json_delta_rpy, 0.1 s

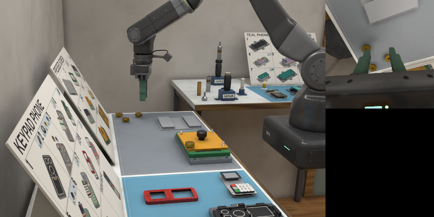R 553 -302 92, 0 1 -100, 23 97 1, 38. Base. Camera 717 1020 424, -17 -95 -27, -99 17 2

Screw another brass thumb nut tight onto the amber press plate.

{"arm": {"position": {"x": 3.2, "y": -13.4, "z": -11.3}, "rotation": {"roll": -0.1, "pitch": 0.1, "yaw": 3.5}}}
